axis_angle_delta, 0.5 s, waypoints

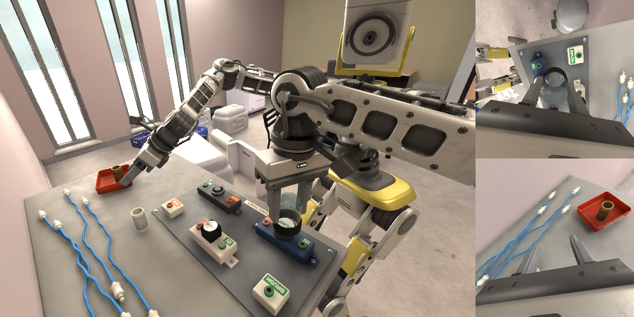R 676 -174 119, 74 -22 -64, -28 -96 0, 56. L 400 176 157, 0 0 -100, 100 -5 0, 46. Base. Camera 593 416 426, -34 -81 -47, -91 40 -4

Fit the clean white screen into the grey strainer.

right position: -3.4 10.3 -0.2; rotation: 0.59 0.80 0.15 0.2
left position: 0.0 0.0 0.0; gripper: 3.6
base: 0.0 0.0 0.0
